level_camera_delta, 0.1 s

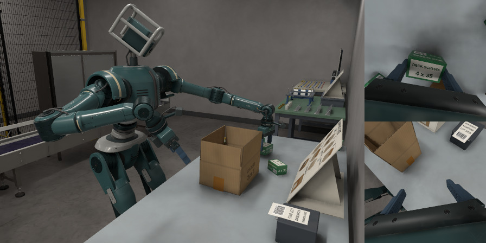R -9 351 873, 53 82 23, 40 0 -92, 104. L 461 529 1428, 1 100 1, -71 1 -70, 79. Base. Camera 577, 0 26 97, 100 0 0

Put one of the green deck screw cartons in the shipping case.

R500500500500500500500 L500463500500500500491 B500500500
